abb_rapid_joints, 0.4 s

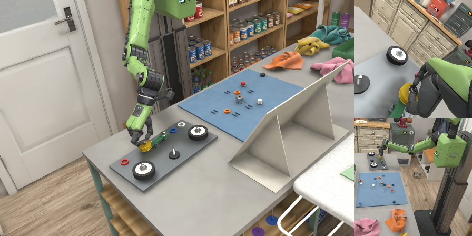R joints 32 38 63 -80 59, 544 -571 54, 0 0 -100, 25 -97 0, 10, tips 16 29 107, 18 64 108, 6 45 64, -10 42 57. Torso joints 697. Base. Camera 1424 -1003 760, -70 47 -54, 61 78 -12
MoveAbsJ [31.6,37.8,63.1,-80.2,59.4], vmax, fine, tool0;
g_MoveTo 10.0;
Set_thumb [16.5,29.1,106.7];
Set_index [17.9,63.8,108.0];
Set_middle [6.5,44.6,64.0];
Set_ring [-9.9,42.2,57.4];
Set_torso [697.1];
Set_base [0.0,0.0,0.0];

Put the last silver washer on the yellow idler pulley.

MoveAbsJ [31.3,37.6,62.8,-79.5,59.3], vmax, fine, tool0;
g_MoveTo 0.0;
Set_thumb [16.6,31.8,104.8];
Set_index [18.7,57.9,105.9];
Set_middle [6.5,44.6,63.9];
Set_ring [-9.9,41.4,57.9];
